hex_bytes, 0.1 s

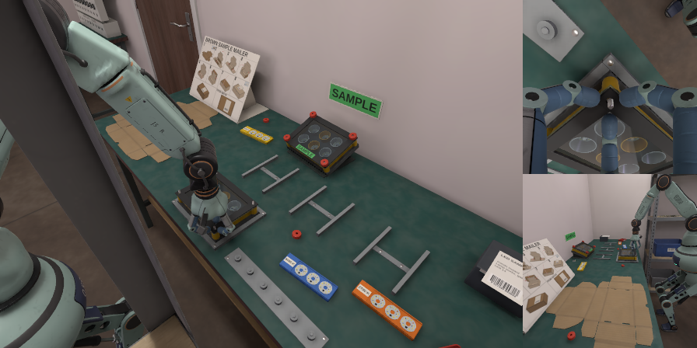R -152 641 523, -1 100 5, -84 -4 54, 25, tips 0 -20 133, 17 10 133, -19 10 133. Base. Camera 694, -2 65 76, 100 4 0

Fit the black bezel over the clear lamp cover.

800800800800800800EE08007DA80D84D81A82678D833867800800800
